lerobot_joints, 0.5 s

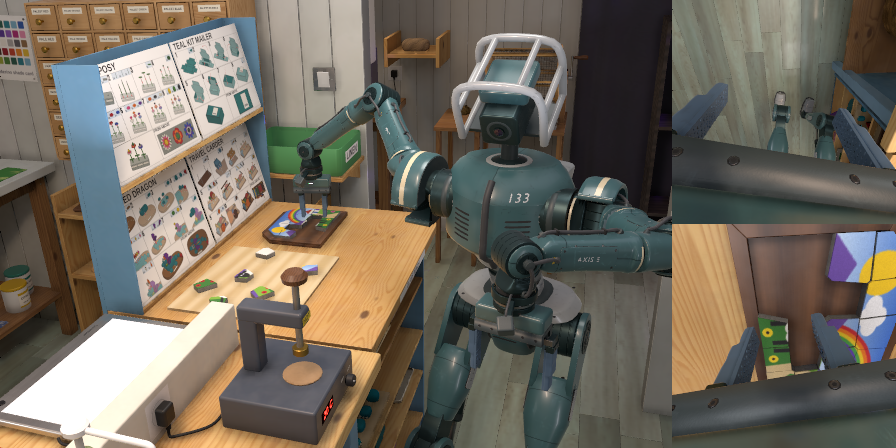R joints 47 143 -113 83 141 -54 -112, -125 -682 75, 0 0 -100, 44 -90 0, 56. L joints 108 36 -95 77 103 -98 41, 537 216 210, 0 0 -100, 0 -100 0, 110. Torso joints 377. Base. Camera 1457 554 886, -74 -54 -39, -57 82 -5
{"right_j1.pos": 46.9, "right_j2.pos": 143.1, "right_j3.pos": -113.5, "right_j4.pos": 82.5, "right_j5.pos": 140.9, "right_j6.pos": -53.6, "right_j7.pos": -112.2, "right_grip.pos": 51, "left_j1.pos": 107.9, "left_j2.pos": 35.9, "left_j3.pos": -95.4, "left_j4.pos": 76.6, "left_j5.pos": 102.9, "left_j6.pos": -98.3, "left_j7.pos": 41.0, "left_grip.pos": 100, "t1.pos": 376.6, "forward.pos": 0.0, "left.pos": 0.0, "turn_left.pos": 0.0}

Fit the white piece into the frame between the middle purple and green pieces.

{"right_j1.pos": 44.3, "right_j2.pos": 135.6, "right_j3.pos": -97.6, "right_j4.pos": 85.0, "right_j5.pos": 131.3, "right_j6.pos": -57.0, "right_j7.pos": -131.1, "right_grip.pos": 51, "left_j1.pos": 107.9, "left_j2.pos": 35.9, "left_j3.pos": -95.5, "left_j4.pos": 76.6, "left_j5.pos": 102.9, "left_j6.pos": -98.3, "left_j7.pos": 41.1, "left_grip.pos": 100, "t1.pos": 377.4, "forward.pos": -0.2, "left.pos": 0.0, "turn_left.pos": 0.0}
